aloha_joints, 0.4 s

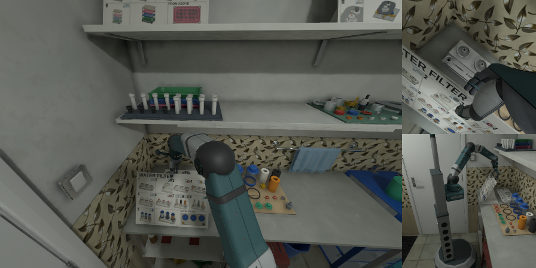R joints -13 31 88 52 35, 593 157 252, -43 25 -87, 82 -28 -49, 38, tips 15 20 124, 21 73 126, 4 73 126. Torso joints 731. Base. Camera 28 149 847, 83 -23 -50, -27 -96 0
[-0.229, 0.545, 1.530, 0.909, 0.613, 0.39, 0.015, 0.020, 0.124, 0.021, 0.073, 0.126, 0.004, 0.073, 0.126, 0.731, 0.000, 0.000, 0.000]

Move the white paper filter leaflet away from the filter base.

[-0.230, 0.550, 1.525, 0.920, 0.614, 0.31, 0.015, 0.025, 0.124, 0.021, 0.067, 0.126, 0.004, 0.067, 0.126, 0.731, 0.000, 0.000, 0.000]
